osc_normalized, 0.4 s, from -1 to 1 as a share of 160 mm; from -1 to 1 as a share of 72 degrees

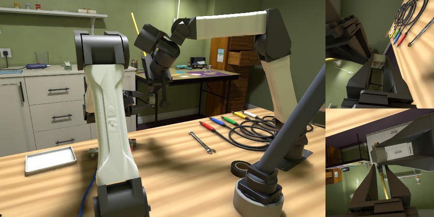R 415 3 182, 79 -18 -59, 23 97 1, 22. L 396 23 160, -9 -100 -1, -17 2 -98, 27. Camera -194 421 363, 76 -58 -31, -60 -80 2

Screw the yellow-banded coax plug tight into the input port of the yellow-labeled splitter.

[-0.010, -0.018, -0.002, 0.000, -0.001, -0.017, -0.03, 0.010, -0.001, -0.001, 0.001, 0.001, 0.007, 0.55]
